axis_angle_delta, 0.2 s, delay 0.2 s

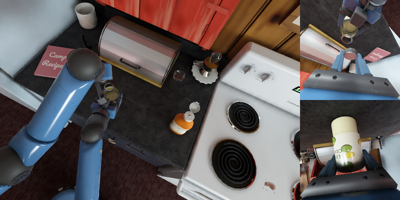R 771 82 97, 87 25 -42, -27 96 1, 73. L 767 104 241, 38 23 -90, -55 84 -2, 36. Camera 530 -156 756, 41 10 -90, 44 -89 10

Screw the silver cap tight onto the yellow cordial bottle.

right position: 0.0 0.0 0.0; rotation: -0.62 0.77 -0.16 0.1; gripper: 6.4
left position: -0.1 -2.1 -1.7; rotation: 0.01 0.16 0.99 9.8; gripper: 2.7
